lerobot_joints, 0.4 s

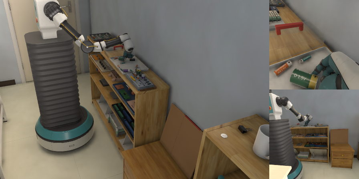R joints 34 25 70 63 -92 -33, 522 -283 898, -27 33 -90, 78 63 0, 14, tips 15 27 124, 15 68 125, 7 43 70, -9 40 63, -21 39 57. Torso joints 405. Base. Camera -223 -2069 1723, 37 78 -50, 91 -42 3
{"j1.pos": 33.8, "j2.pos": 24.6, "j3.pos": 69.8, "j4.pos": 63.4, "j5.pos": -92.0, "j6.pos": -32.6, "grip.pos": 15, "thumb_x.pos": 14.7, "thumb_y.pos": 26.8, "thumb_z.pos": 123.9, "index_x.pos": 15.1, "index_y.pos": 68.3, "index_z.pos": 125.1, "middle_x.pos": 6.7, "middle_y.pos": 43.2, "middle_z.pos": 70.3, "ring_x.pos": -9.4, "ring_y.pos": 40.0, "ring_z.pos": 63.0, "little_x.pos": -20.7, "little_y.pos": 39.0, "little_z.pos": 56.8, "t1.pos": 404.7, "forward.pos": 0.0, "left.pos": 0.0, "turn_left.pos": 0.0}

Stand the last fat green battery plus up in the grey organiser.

{"j1.pos": 28.6, "j2.pos": 32.3, "j3.pos": 85.9, "j4.pos": 60.5, "j5.pos": -88.9, "j6.pos": -25.7, "grip.pos": 1, "thumb_x.pos": 16.6, "thumb_y.pos": 44.3, "thumb_z.pos": 119.1, "index_x.pos": 17.4, "index_y.pos": 50.3, "index_z.pos": 120.2, "middle_x.pos": 6.7, "middle_y.pos": 43.2, "middle_z.pos": 66.2, "ring_x.pos": -9.9, "ring_y.pos": 39.9, "ring_z.pos": 59.0, "little_x.pos": -20.4, "little_y.pos": 39.0, "little_z.pos": 53.1, "t1.pos": 404.8, "forward.pos": 0.0, "left.pos": 0.0, "turn_left.pos": 0.0}
